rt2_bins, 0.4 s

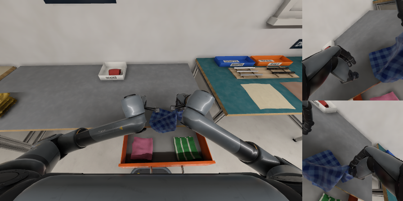R 440 -156 947, -1 -1 -100, 100 0 -1, 0, tips 16 38 123, 24 51 125, 6 51 124, -13 48 121. L 441 45 932, 1 -2 -100, -100 -1 -1, 28, tips 16 -24 123, 25 -68 126, 6 -69 125, -15 -69 122. Base. Head 0 52. Camera 125 0 1420, 62 0 -79, 0 -100 0

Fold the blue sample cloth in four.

0 128 128 128 128 128 128 255 128 128 128 128 128 128 128 128 128 128 128 128 124 117 110 116 129 128 141 128 128 128 128 125 128 128 127 128 128 125 127 128 128 128 128 128
